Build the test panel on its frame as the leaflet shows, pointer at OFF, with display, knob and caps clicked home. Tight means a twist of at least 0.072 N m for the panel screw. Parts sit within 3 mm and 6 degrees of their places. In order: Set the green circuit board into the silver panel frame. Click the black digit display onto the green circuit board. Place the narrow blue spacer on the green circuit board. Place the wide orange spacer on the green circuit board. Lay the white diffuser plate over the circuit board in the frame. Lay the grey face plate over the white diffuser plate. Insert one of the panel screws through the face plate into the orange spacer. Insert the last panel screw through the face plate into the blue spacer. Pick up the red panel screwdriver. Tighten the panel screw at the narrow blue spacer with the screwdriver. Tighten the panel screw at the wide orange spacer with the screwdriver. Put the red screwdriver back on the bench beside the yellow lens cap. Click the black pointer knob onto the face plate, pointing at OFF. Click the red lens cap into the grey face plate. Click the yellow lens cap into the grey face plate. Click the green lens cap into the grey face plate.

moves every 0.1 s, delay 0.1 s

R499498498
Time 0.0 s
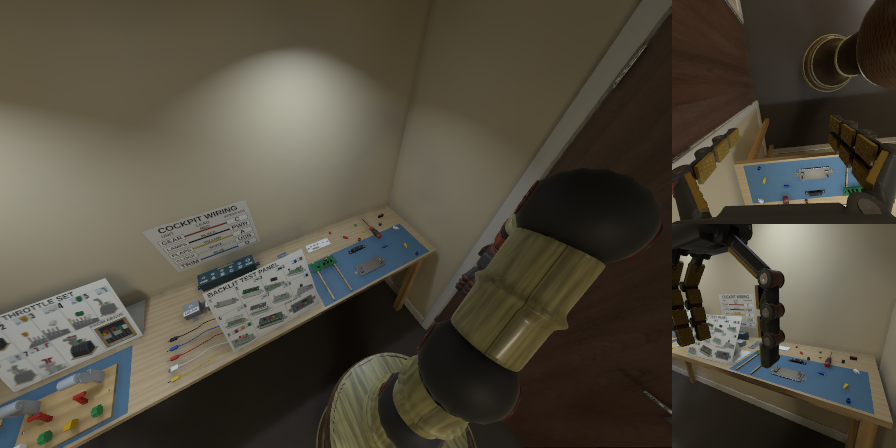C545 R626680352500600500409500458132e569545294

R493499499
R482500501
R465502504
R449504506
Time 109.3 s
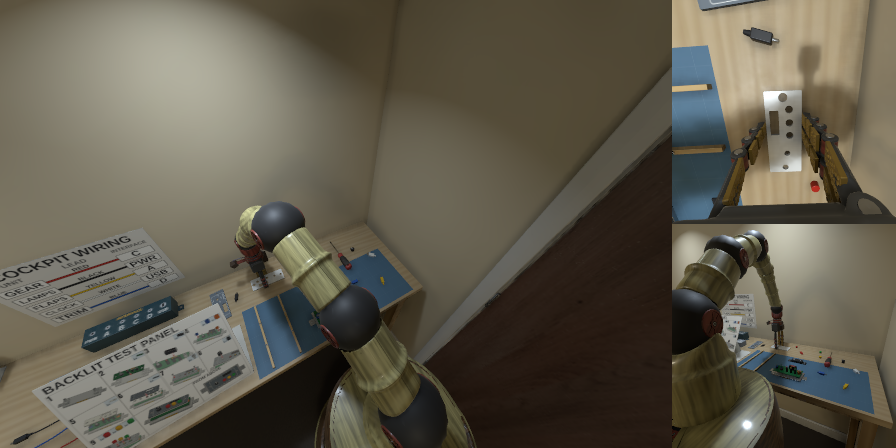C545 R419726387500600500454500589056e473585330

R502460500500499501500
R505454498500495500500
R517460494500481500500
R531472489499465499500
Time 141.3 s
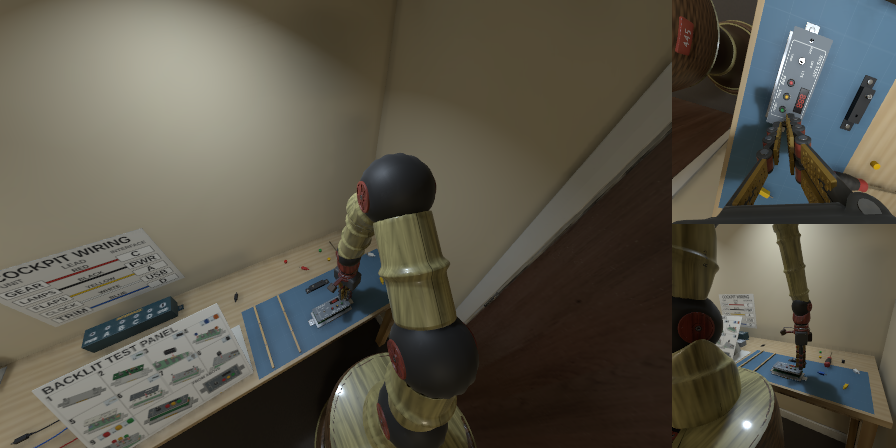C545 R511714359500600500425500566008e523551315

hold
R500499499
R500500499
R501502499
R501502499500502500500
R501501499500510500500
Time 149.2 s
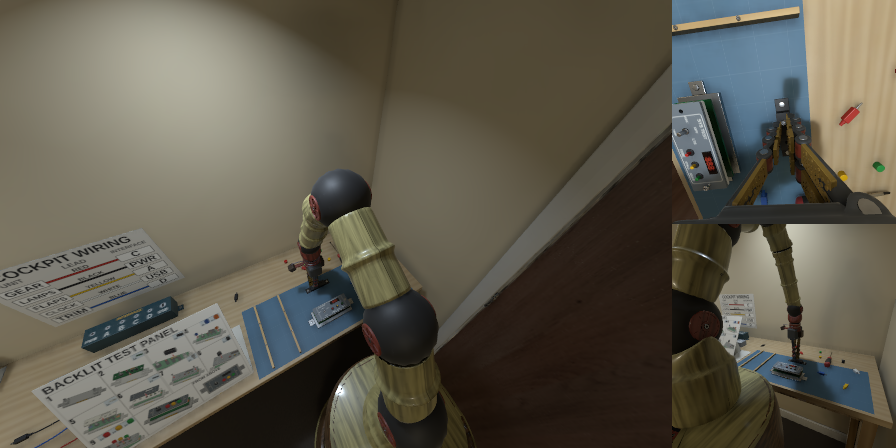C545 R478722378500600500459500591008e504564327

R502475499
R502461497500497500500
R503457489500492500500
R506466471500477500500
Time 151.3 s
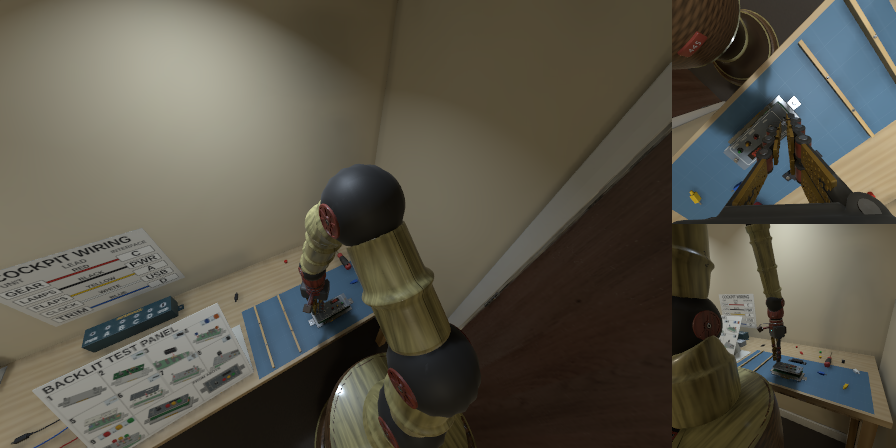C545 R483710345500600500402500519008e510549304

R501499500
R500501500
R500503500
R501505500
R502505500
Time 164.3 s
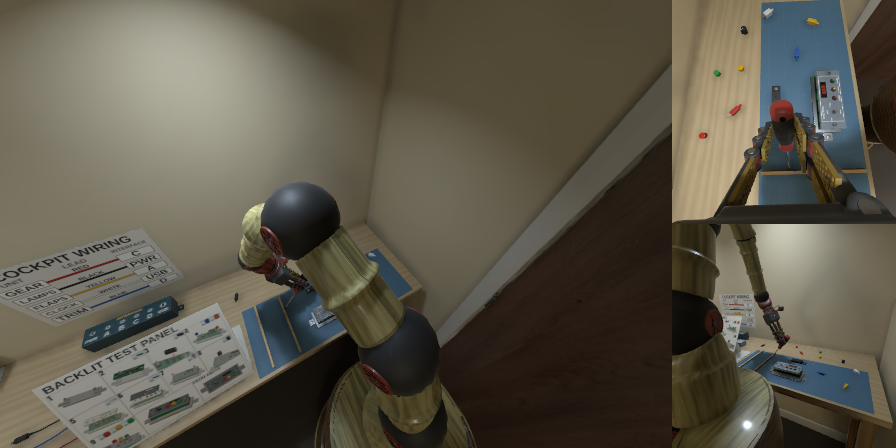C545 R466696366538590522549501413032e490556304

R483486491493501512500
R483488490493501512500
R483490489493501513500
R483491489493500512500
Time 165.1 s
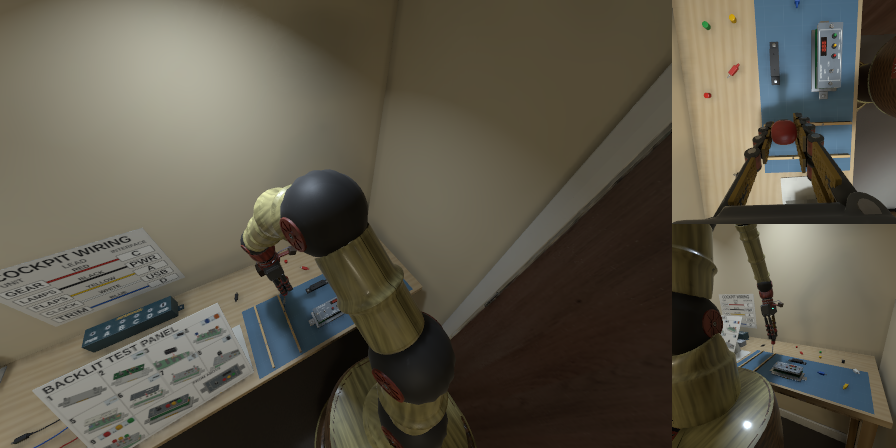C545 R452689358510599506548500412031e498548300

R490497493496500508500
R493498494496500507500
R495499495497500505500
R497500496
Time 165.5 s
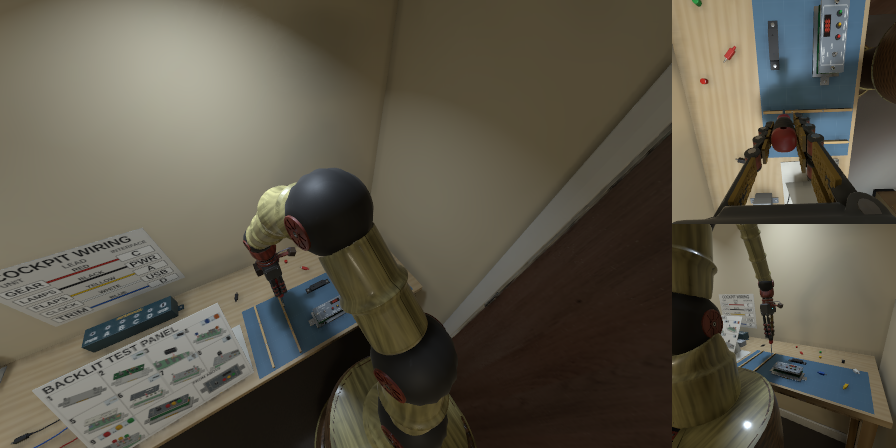C545 R447689356501600501548500412031e500548300

R499501498
R500502498499500501500
R501503499
hold
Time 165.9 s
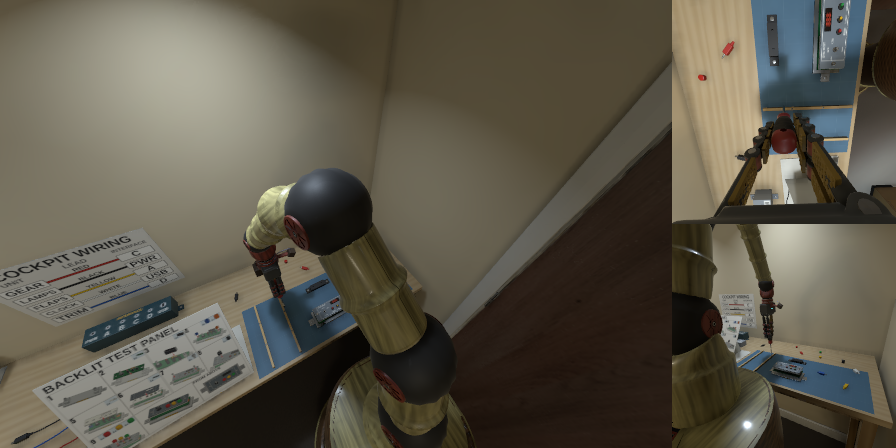C545 R446689356500600500548500412031e499548301

hold
hold
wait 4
R502492499
R503479499
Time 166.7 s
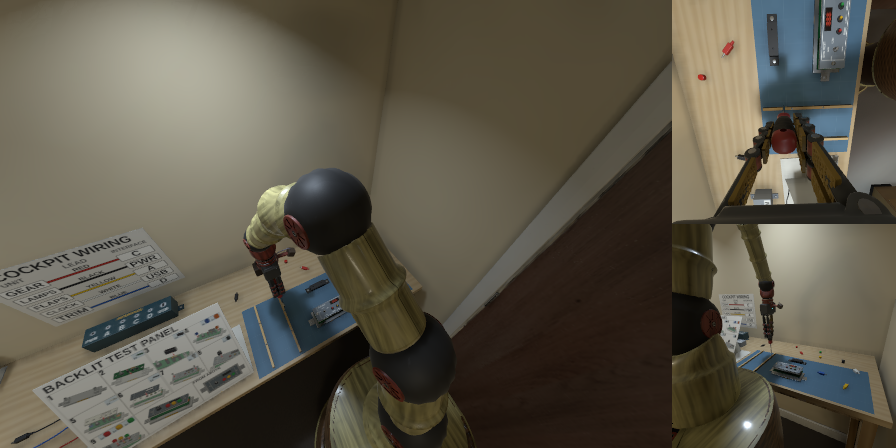C545 R446689356500600500548500412031e499548301

R504463500500499501500
R509455498500495501500
R523461494500480500500
R537473489500464500500
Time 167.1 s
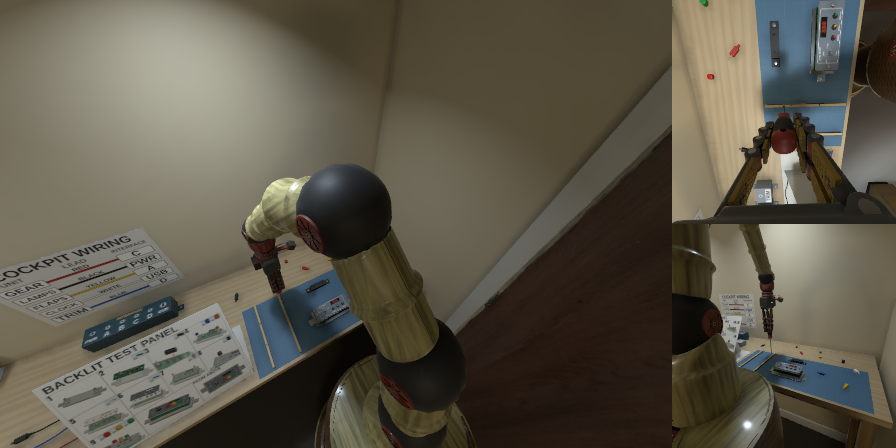C545 R448678355499600500550501414031e506543295

R547486485500452500500
R550494483500447500500
R551498482501446499500
R549499482501447499500e521491481
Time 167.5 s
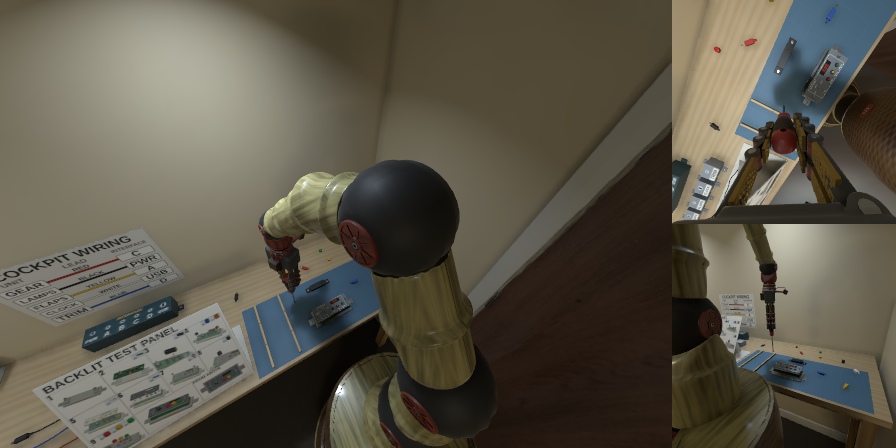C545 R463671350498600500590502457031e517538286

R544500484500453499500e518492484
R536502487500461500500e513495489
R524507492500475499500e505500497
R512510496500488499500e498502503
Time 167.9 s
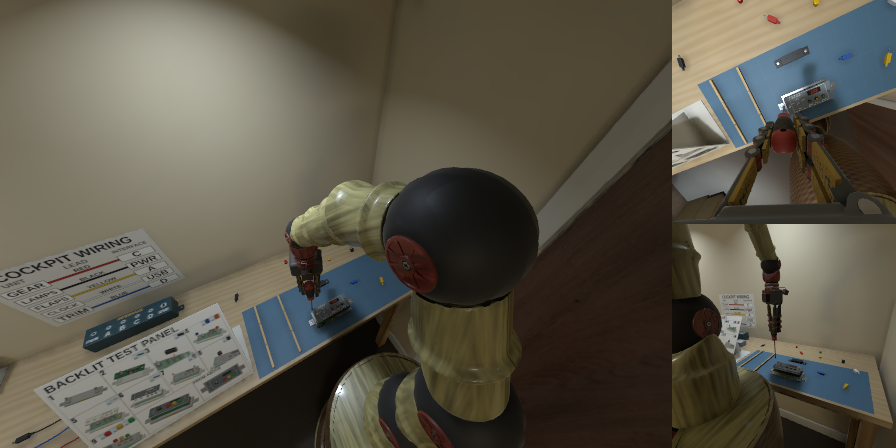C545 R480673344498600500598502520031e525535279

R504508499e495503506
R502503499500499500500e496501504
hold
hold
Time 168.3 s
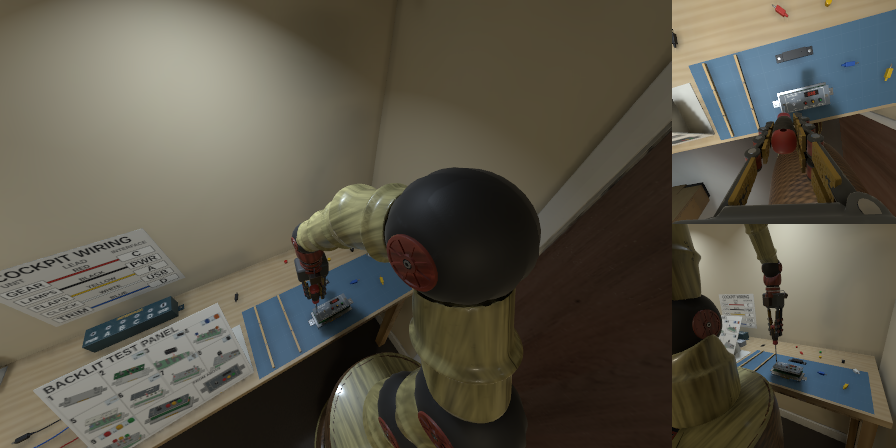C545 R483676343499600499595501531031e526535279

hold
hold
hold
R501498500500500499500
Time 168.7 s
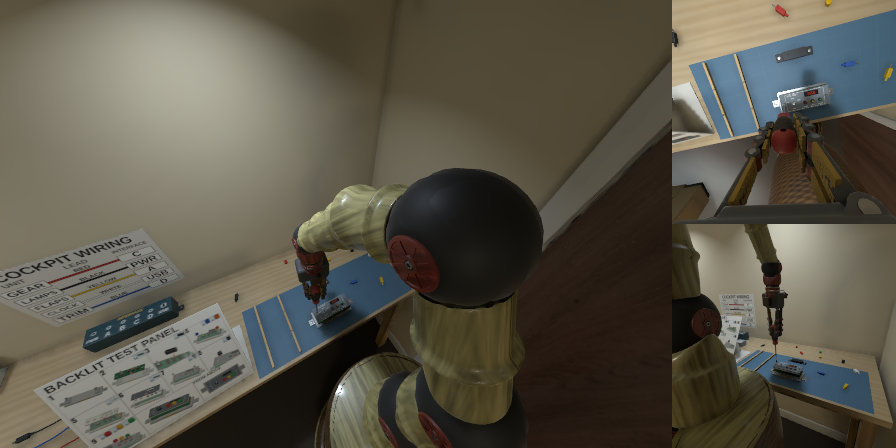C545 R483676343499600500595501531031e526535279

hold
hold
hold
R502499499
R502500499
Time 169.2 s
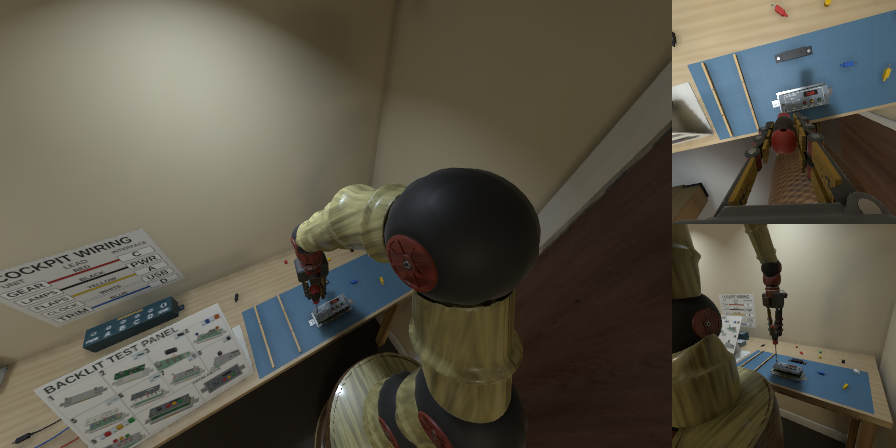C545 R483676343500600500595500531031e525535279

R502501499
R501501500
R501502500
R501502500
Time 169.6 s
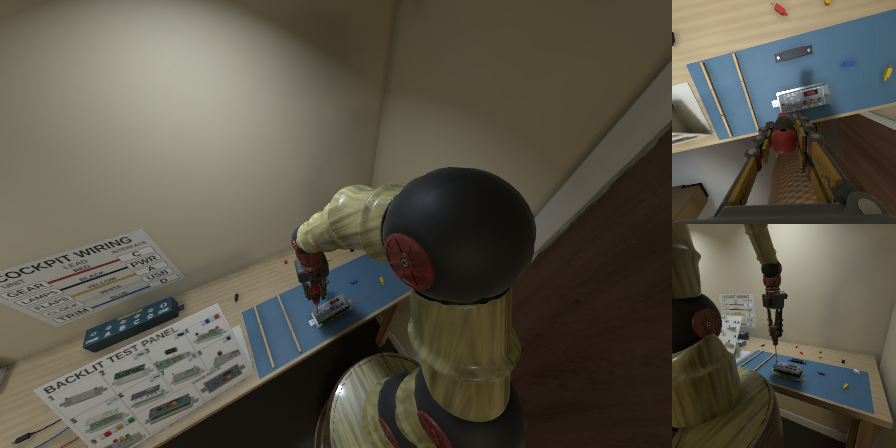C545 R483677343500600500595500531031e525536280

R502501499
R502500499501500500500
hold
hold
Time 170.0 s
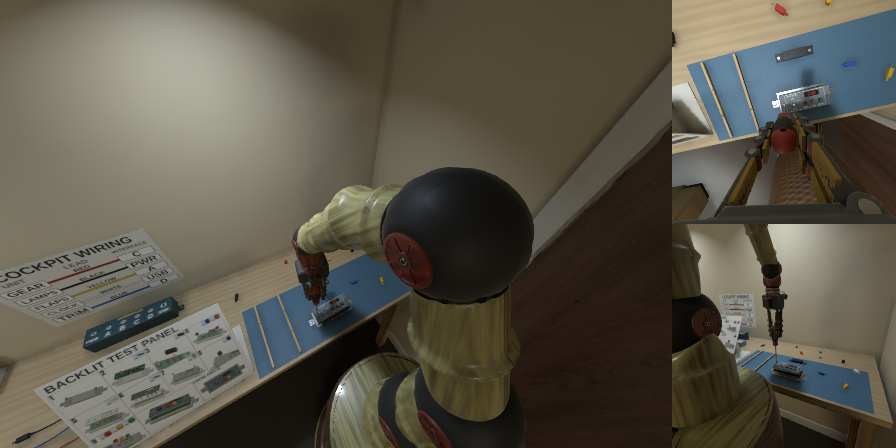C545 R483677343500600500595500531031e525536280

hold
R502501500500516500500
R501502499500533500500
R501502499501543500500
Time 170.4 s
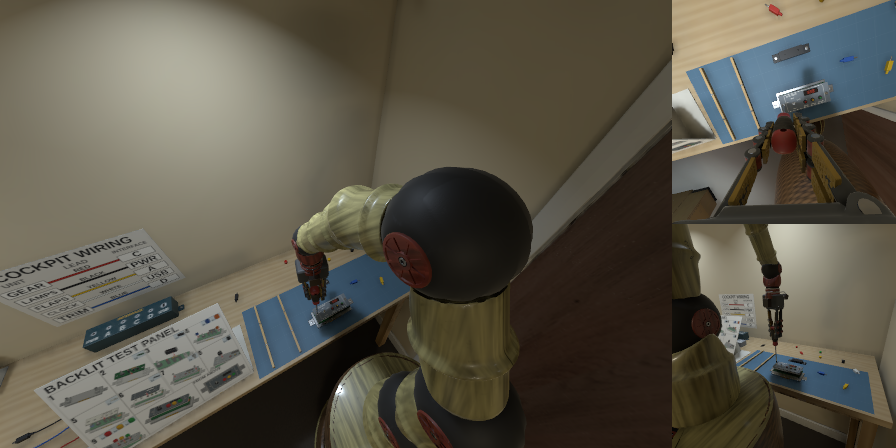C545 R483677343499600500598501518031e525536280

R501502498501543499500
R501502499500543500500
R500502499500543500500
R500502500500543500500
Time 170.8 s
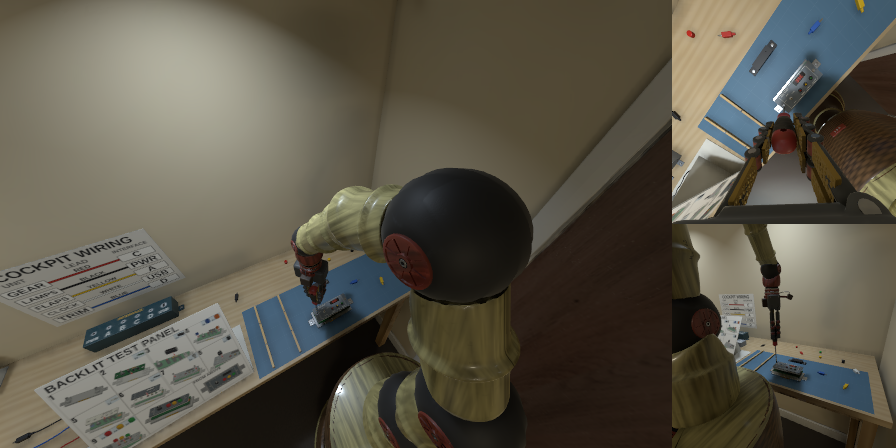C545 R483677343500600500592501460031e525536280

R500502499500543500500
R501502500500544500500
R501502500500544500500
R501502500500543500500
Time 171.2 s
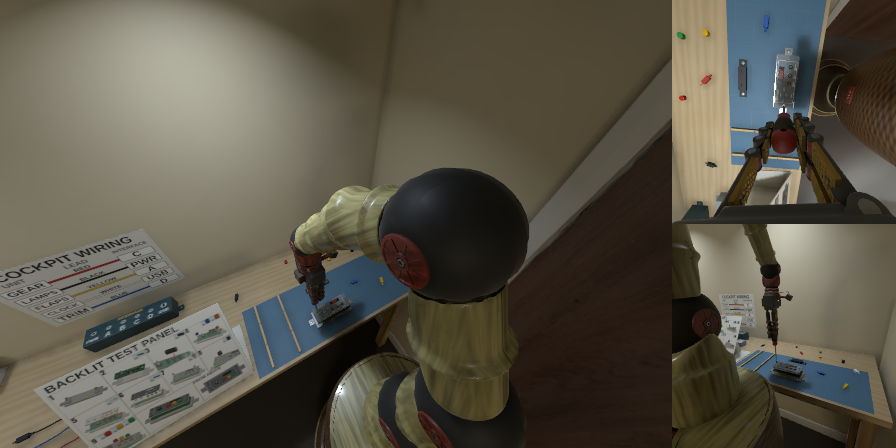C545 R482677343500600500553500415031e524536281

R501502500500545500500
R501502500500552500500
R501501501500559501500
R502501501500563501500
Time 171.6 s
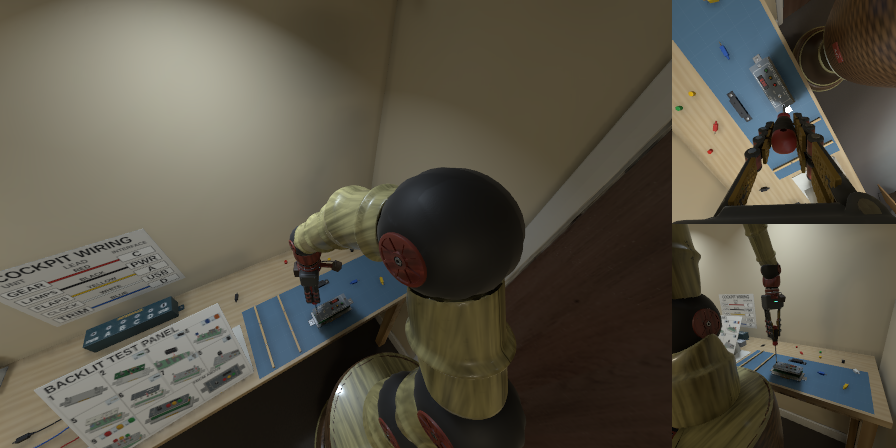C545 R482678343500600500490500401031e524536281

R502501501500561501500
R502501501500541500500
R501501500
hold
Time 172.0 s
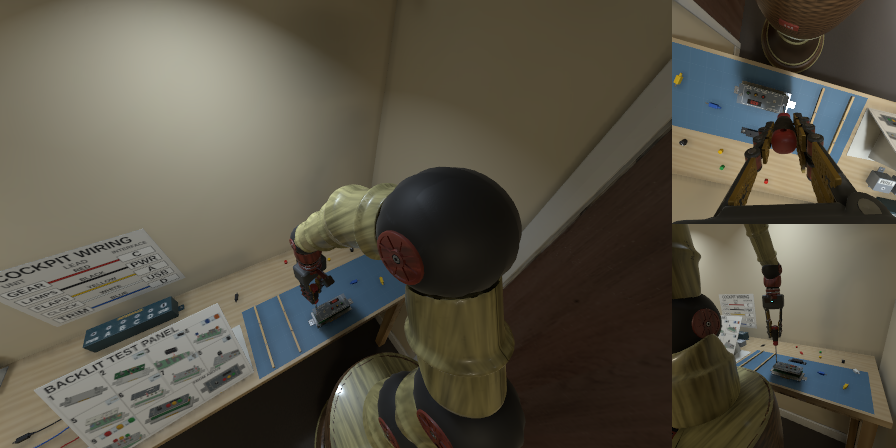C545 R482678344500600499430500429031e524536282

hold
R502501499501500501500
hold
hold
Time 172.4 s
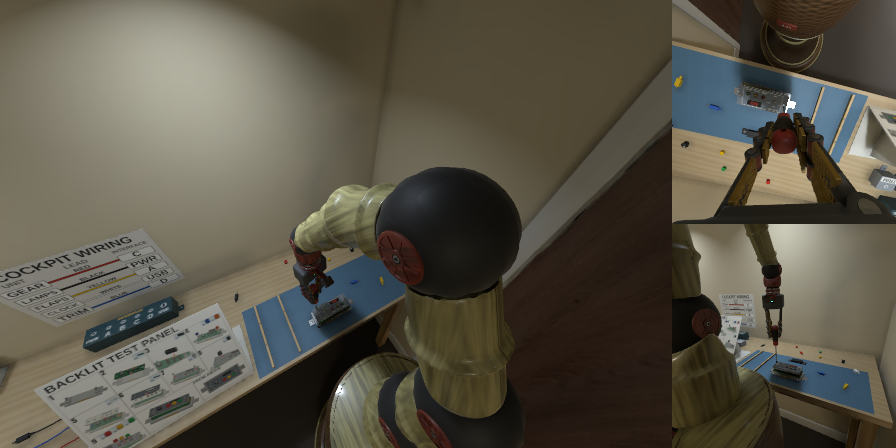C545 R482678344500600500429500429031e524536282

R502501500500525500500
R502501500500549500500
R503501500501563500500
R503501499501564500500
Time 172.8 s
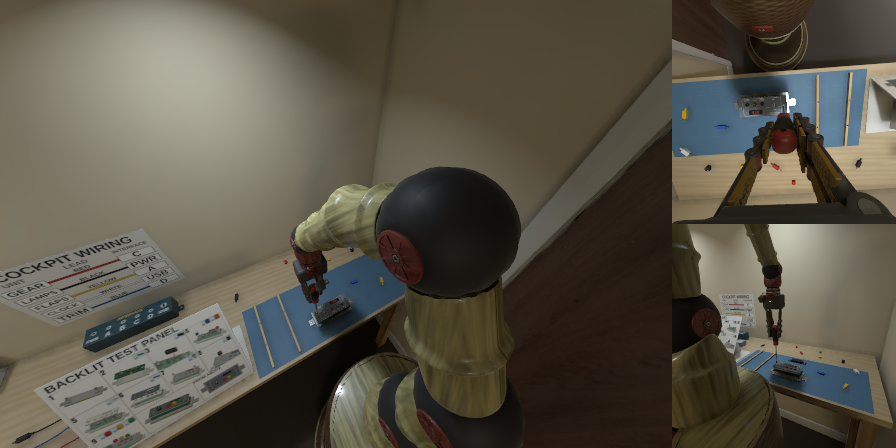C545 R482678344500600499407500464031e524536282

R504501499501564500500
R503501500500564500500
R503501500500564500500
R503501499500565500500
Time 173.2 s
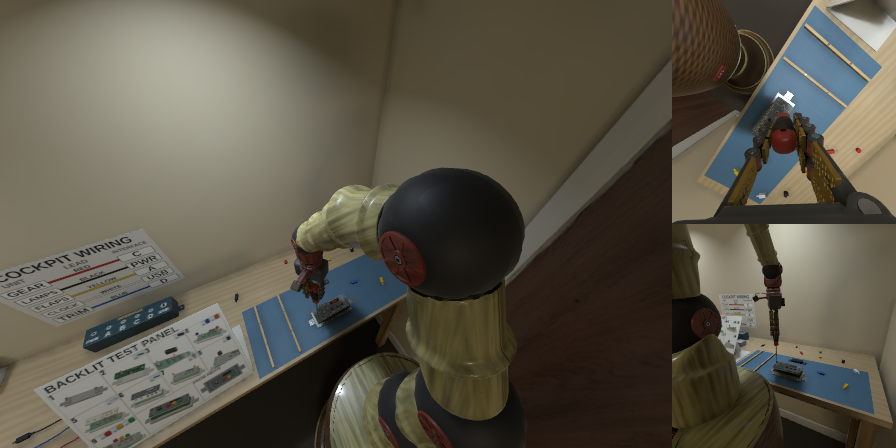C545 R483678344500600499413500549031e524536281

R503501498501565500500
R503501498501564500500
R503501498501564500500
R502501498500564500500
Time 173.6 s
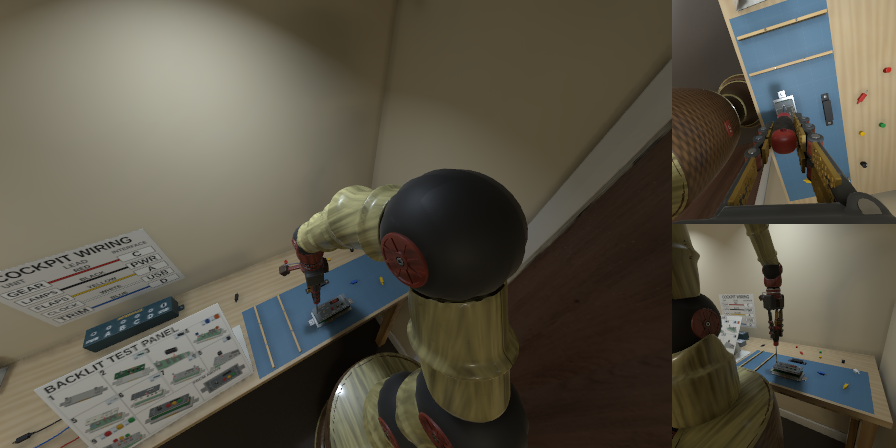C545 R483678344500600500483500599031e525536281

R502501498500564500500
R501501499500560500500
R502501499501540500500
R502501499501518500500
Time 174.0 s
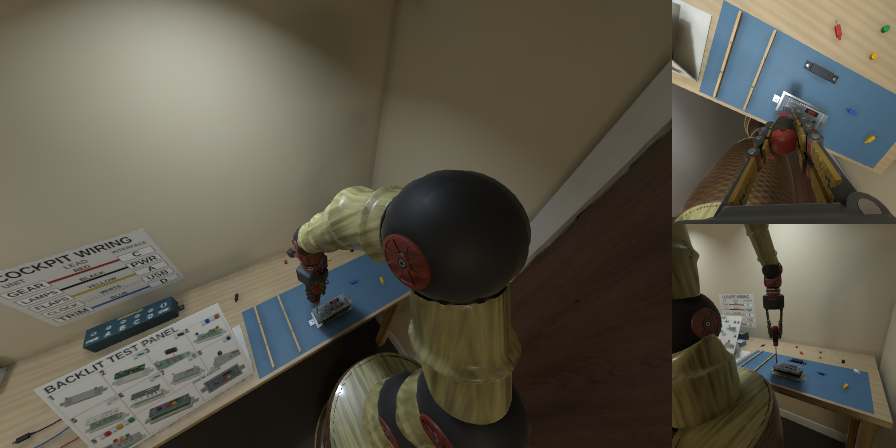C545 R483678344500600499562501579031e525536281

hold
hold
R501498500500493499500
R501496500500483499500
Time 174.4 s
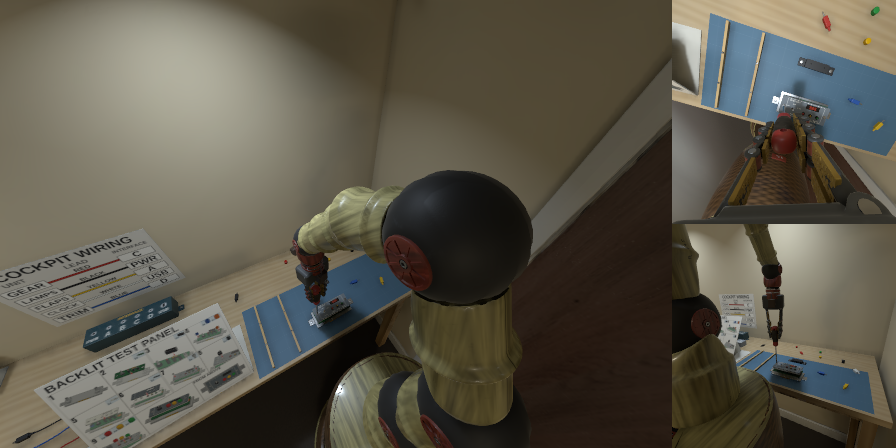C545 R483678343499600500567501574031e525536280

R502496500501465500500
R502497500501449501500
R502498500501440500500
R501498501500438500500
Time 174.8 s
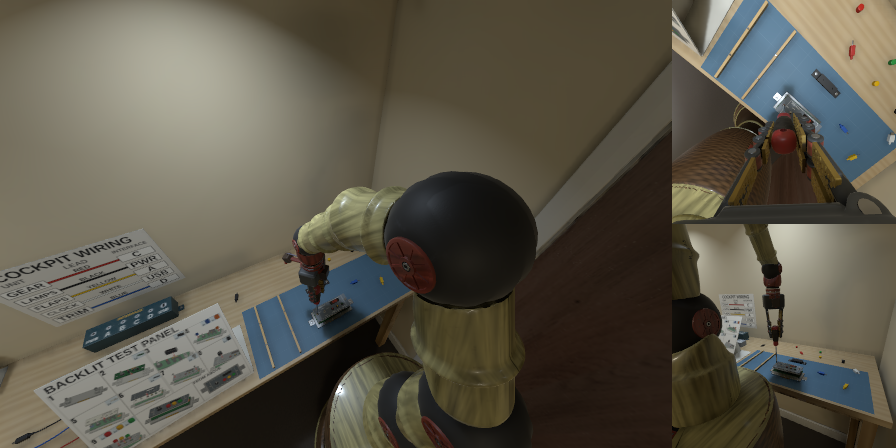C545 R484677343500600500520500598031e526536279

R501498501500438500500
R500498501500438500500
R501498500500438500500
R500498500500438500500
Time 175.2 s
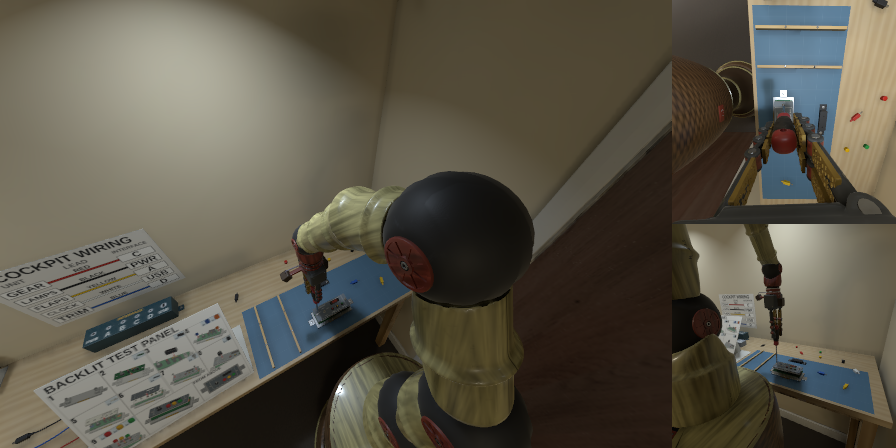C545 R483677344500600500439500579031e525536280

R500499500500437500500
R500499500500437500500
R500498499500437500500
R500498499500438500500
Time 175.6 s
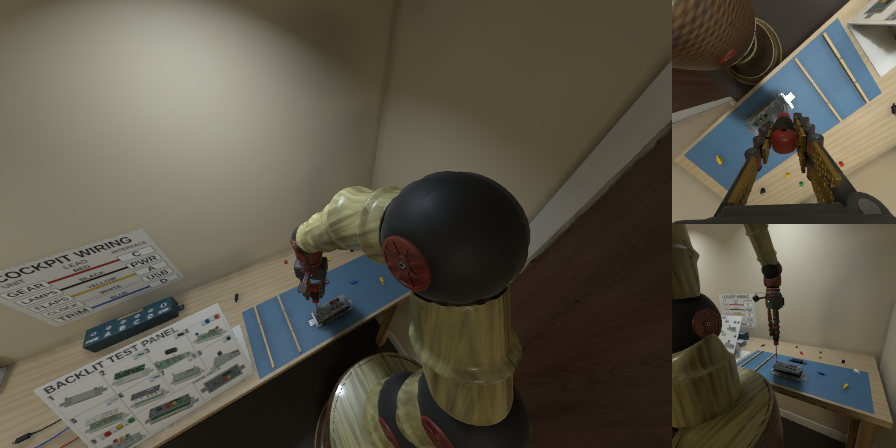C545 R483677344500600500400500504031e525537280

R500498499500438500500
R500498499500438500500
R500498499500437500500
R501498498500437500500
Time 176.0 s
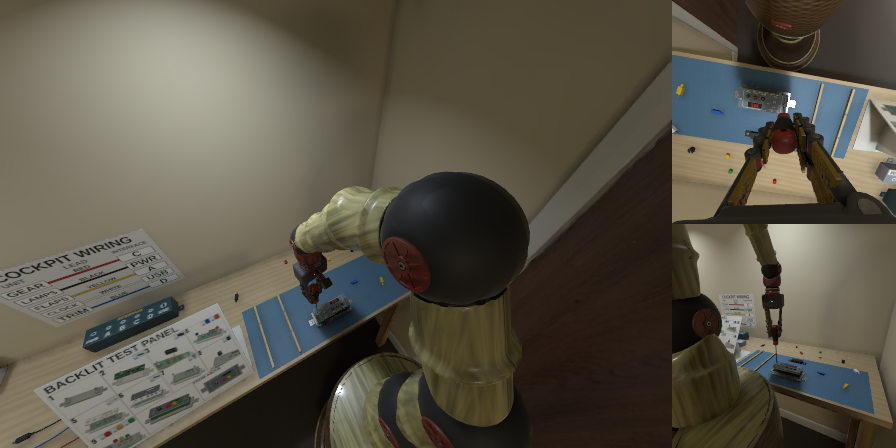C545 R482677344500600500431500427031e525537280

R502498498500438500500
R502498498500438501500
R502499498500438500500
R502499498500437500500
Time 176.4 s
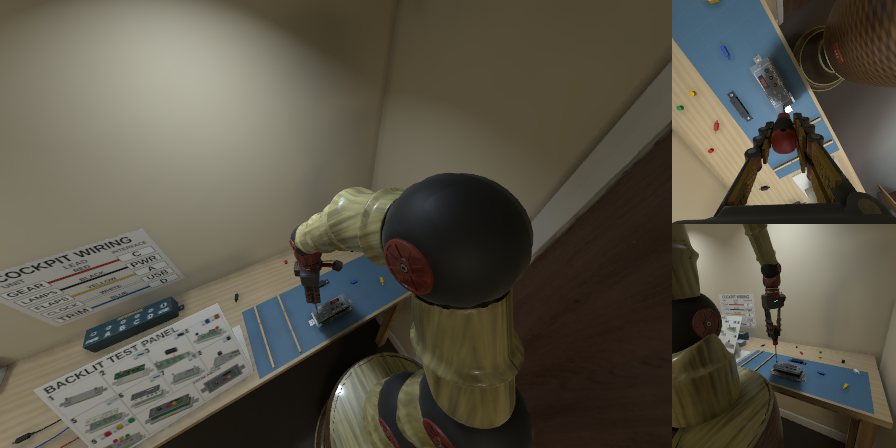C545 R482677343500600500511500401031e525537280

R502498498500437500500
R502498499500441500500
R502501499500462500500
R502503499500488500500
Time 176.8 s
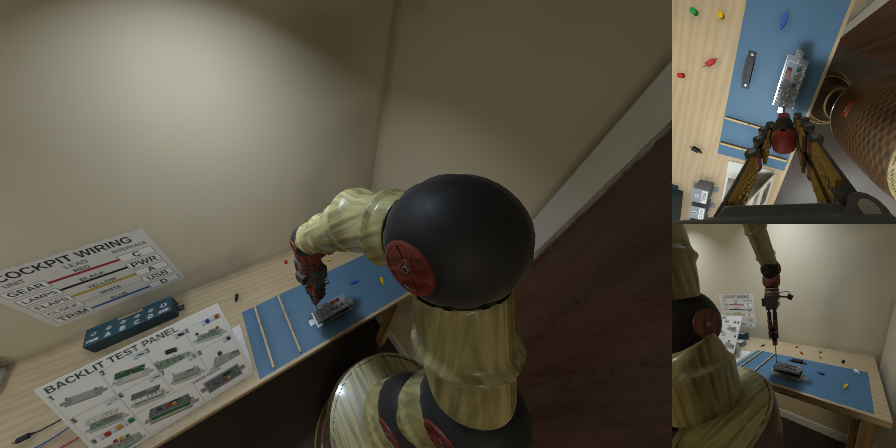C545 R482677343500600500581500441031e525537279

R501503499500522501500
R501502500500547500500
R500501501500562500500
R501501501500565500500
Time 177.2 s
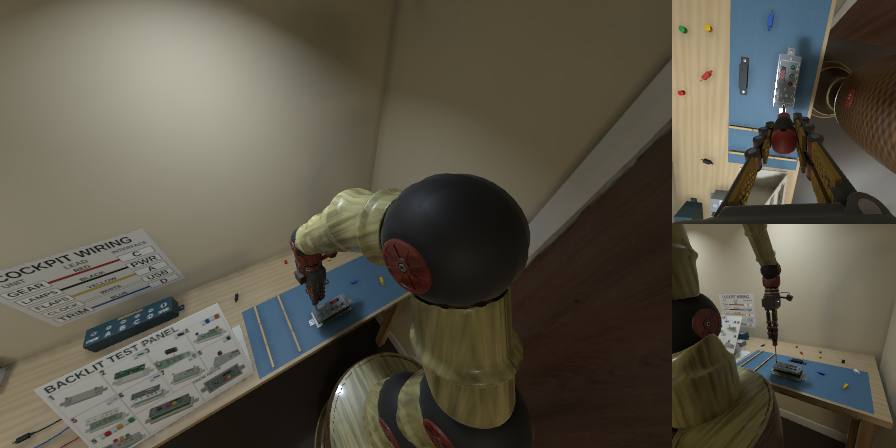C545 R482678343500600500555500417031e525537280

R501501501500565500500
R502501501501565500500
R502501501501565500500
R503501500501565500500
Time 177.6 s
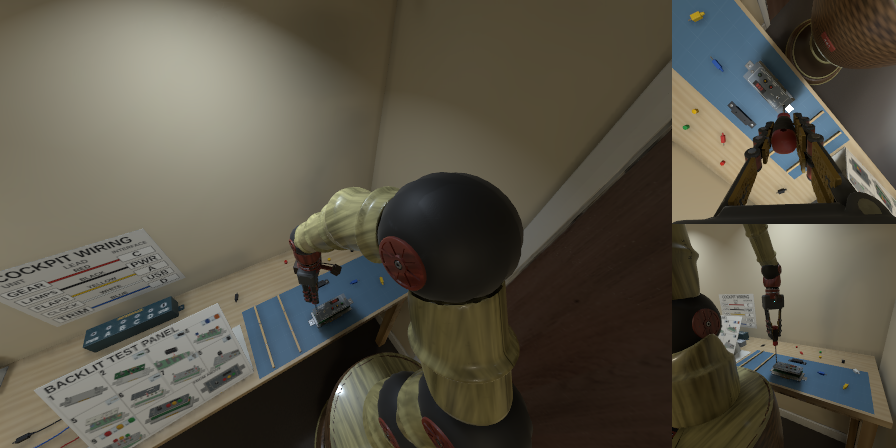C545 R482678344500600500470500405031e524537281

R503501500501565500500
R503501500501566500500
R503501500501566500500
R503501500501565500500
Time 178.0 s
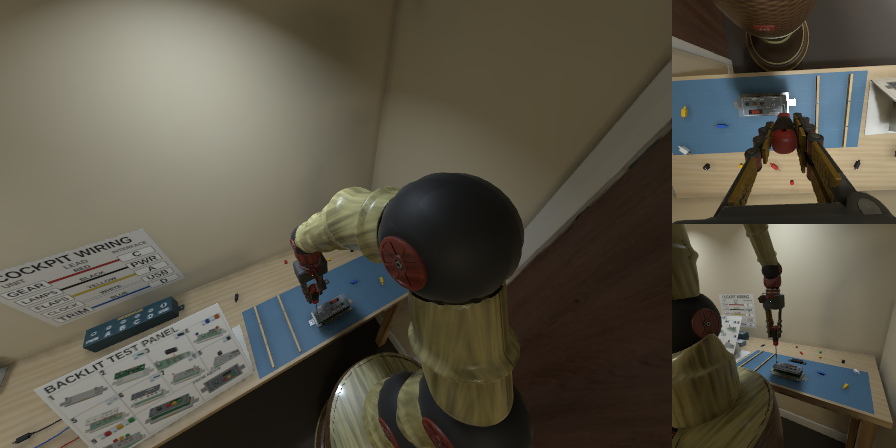C545 R482678344500600500407500463031e524537281

R504501500501565500500
R504501499500565500500
R504501499500565500500
R503501498501565500500
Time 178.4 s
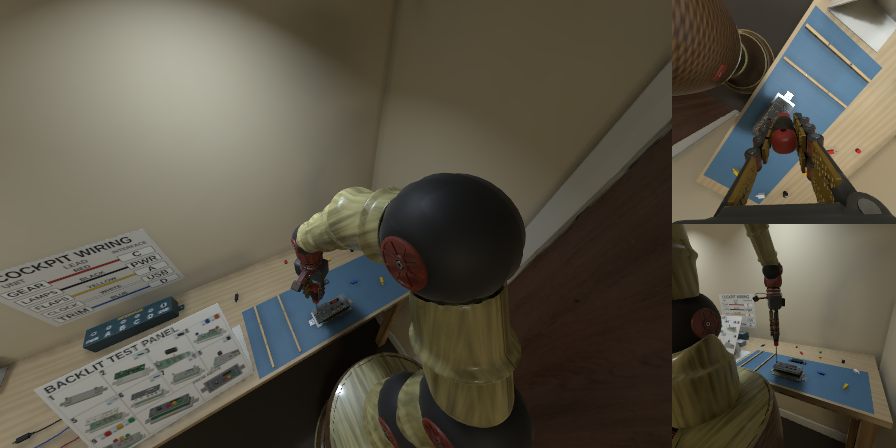C545 R483678344500600500413500549031e525537281

R503501498501565500500
R503501498501565500500
R502501498500566500500
R502501498500566500500
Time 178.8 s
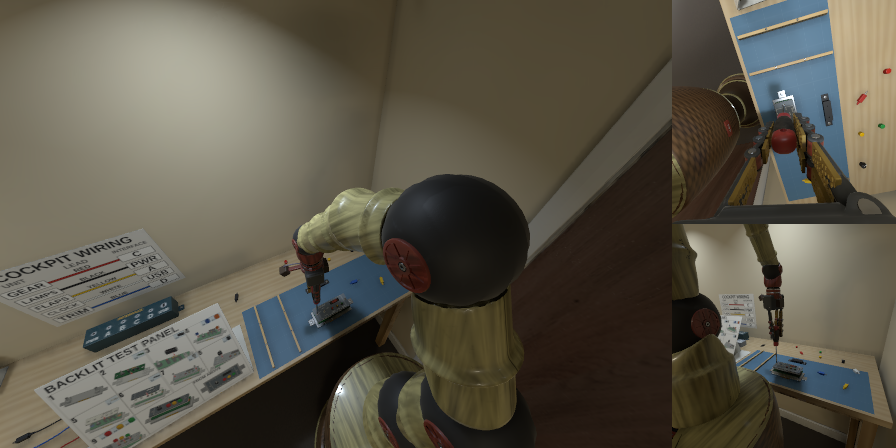C545 R483678344500600500482500598031e525537280

R501501498500565500500
R501501497501561500500
R501501498501541500500
hold
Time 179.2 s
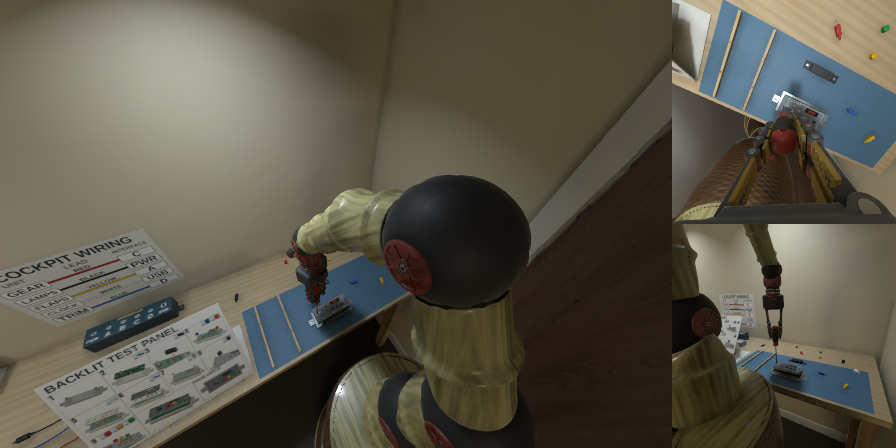C545 R483678343500600500562500579031e525537280

R502501500500504500500
hold
hold
R502498499501494500500
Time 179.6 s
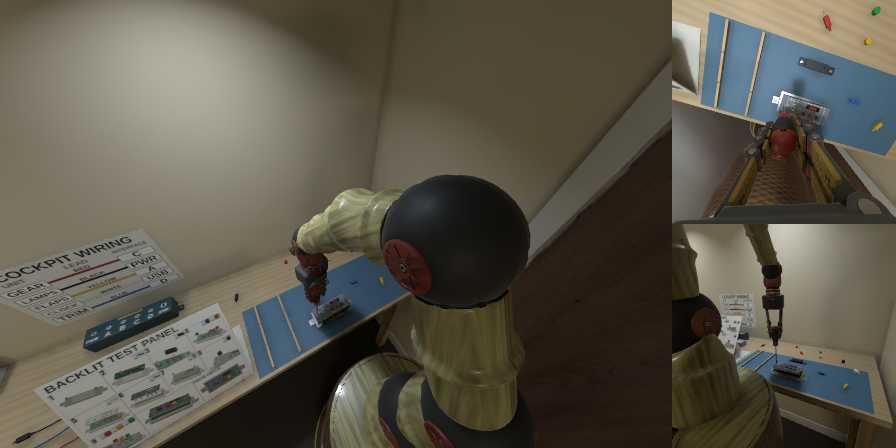C545 R483678343500600499567500574031e525537280

R502496499501484500500
R502496500501466500500
R502496500500450500500
R502498501500440500500
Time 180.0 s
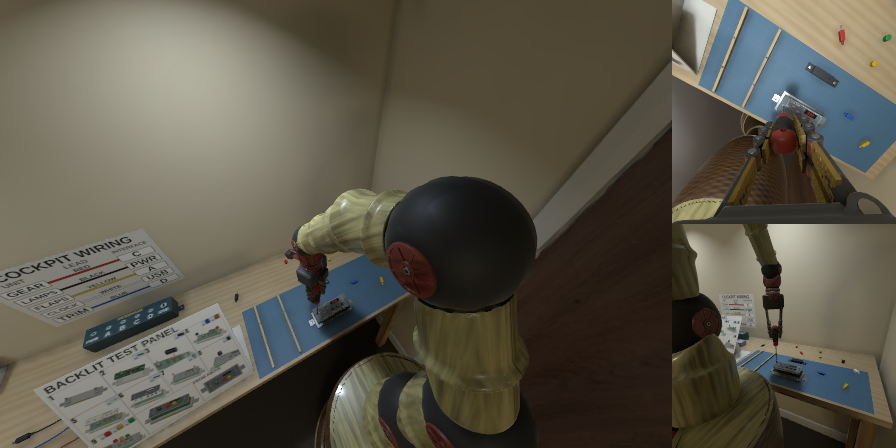C545 R484677343500600500540500591031e526537279

R501498501500438500500
R501499501500437500500
R501498501500437500500
R501498500500438501500
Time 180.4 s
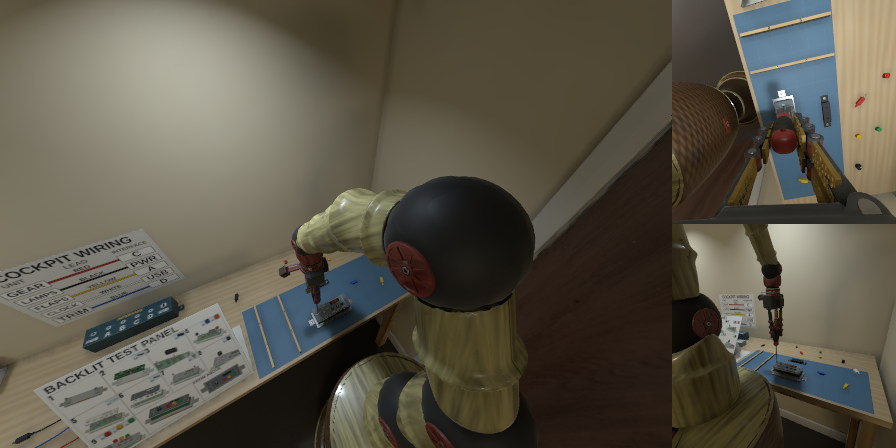C545 R483677344500600500457500590031e526537279

R500498500500438501500
R500499500500438500500
R500499500500437499500
R500498500500437500500
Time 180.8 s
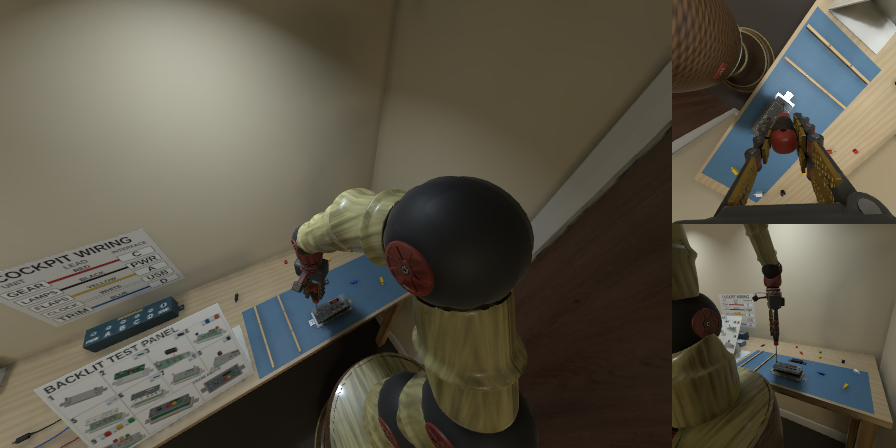C545 R483677344500600500404500526031e525537279

R500498499500437500500
R500498499500438500500
R500498498500438500500
R500498498500438500500
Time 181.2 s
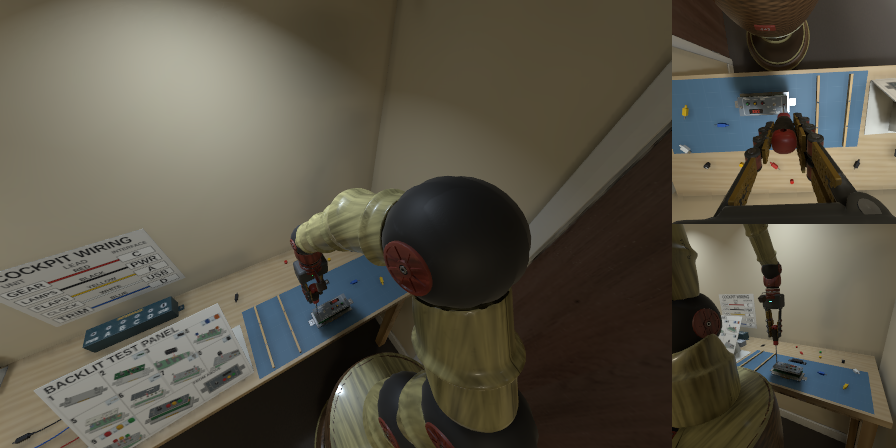C545 R482677344500600500417500444031e525537280

R501499498500437500500
R501499498500437500500
R501498498500438500500
R502498498500438500500
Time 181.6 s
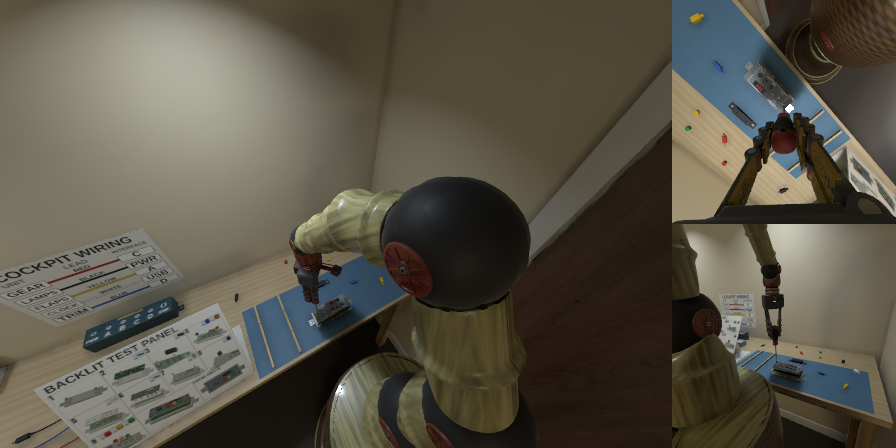C545 R482677343500600500490500401031e525537279

R502498498500437500500
R503499498500437501500
R503499498500442501500
R503501499500462500500
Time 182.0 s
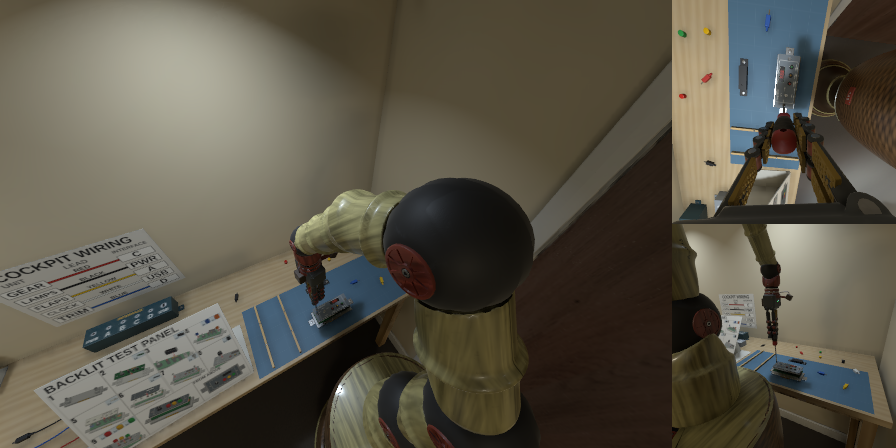C545 R482677343500600500569500428031e526537279

R502502499500488500500
R500502500500521500500
R500501500500547500500
R500501501500561500500
